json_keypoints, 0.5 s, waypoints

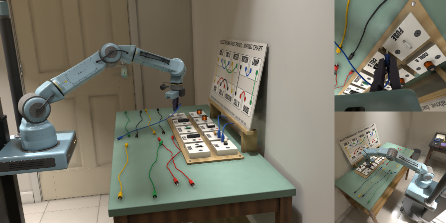R 695 178 895, -6 5 -100, 60 80 0, 11. Base. Camera 468 -1476 1304, 10 96 -25, 99 -12 -6
{"arm": {"points": [702.3, 171.7, 1014.6, 685.6, 165.4, 894.9, 704.0, 189.9, 895.0]}, "base": [0.0, 0.0, 0.000]}

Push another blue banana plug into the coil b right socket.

{"arm": {"points": [738.4, 114.2, 1017.7, 761.2, 96.7, 900.8, 767.6, 115.6, 900.9]}}
